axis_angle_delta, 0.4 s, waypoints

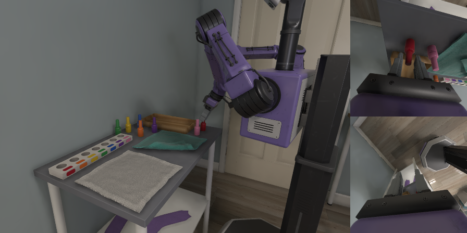R 371 -270 193, 1 0 -100, -98 18 -1, 34. L 399 -9 72, 41 11 -91, -25 97 0, 31. Base. Camera -145 863 390, 62 -73 -29, -76 -65 2

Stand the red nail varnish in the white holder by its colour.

right position: 0.0 0.0 0.0; rotation: 0.14 0.79 0.59 0.1
left position: 0.0 0.0 -0.1; rotation: -0.09 -0.10 -0.99 0.5; gripper: 0.0
base: 0.0 0.0 0.0
